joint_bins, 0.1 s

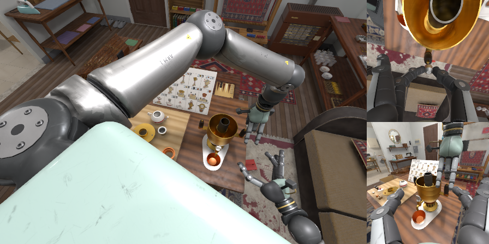R joints -28 30 -3 120 -36 12 107, 409 -95 309, 58 81 -9, 81 -58 1, 103, tips 0 -61 145, 23 102 130, 0 60 147, -23 102 129. L joints 95 -1 -119 68 -64 15 11, 576 -17 272, 0 0 -100, 87 49 0, 12, tips 0 17 144, 23 -86 142, 0 -12 146, -23 -87 142. Torso joints 901. Base. Head 35 58. Camera 108 34 872, 43 31 -85, 57 -82 0

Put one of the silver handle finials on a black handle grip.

128 128 128 128 128 128 128 210 128 128 128 128 128 128 128 128 128 128 128 128 128 128 128 128 128 128 128 1 128 128 128 128 128 128 128 128 128 128 128 128 128 128 128 128 128 128
